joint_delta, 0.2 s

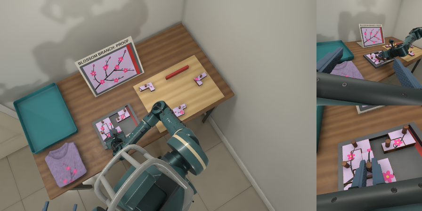R joints 55 16 -101 105 3 -100 -70, 441 -48 62, 75 -21 -63, -27 -96 0, 12. L joints -32 14 61 131 -59 84 -67, 261 326 287, 67 -74 -8, -74 -66 -11, 110. Torso joints 415. Base. Camera 37 -42 1349, 25 -23 -94, -67 -74 0

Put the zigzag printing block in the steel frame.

R493497495488493508505488 B500500500
